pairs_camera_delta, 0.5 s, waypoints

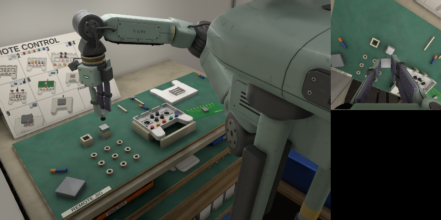R -195 -7 804, 0 85 53, 38 -49 78, 25. Base. Camera 551, -1 -85 -53

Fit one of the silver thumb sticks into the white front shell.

position x=+102 y=-14 z=+37 rotation rx=-0.2 ry=-41.2 rz=-26.6 grip=-4 | base forward=+0 left=+0 turn_left=+0.0
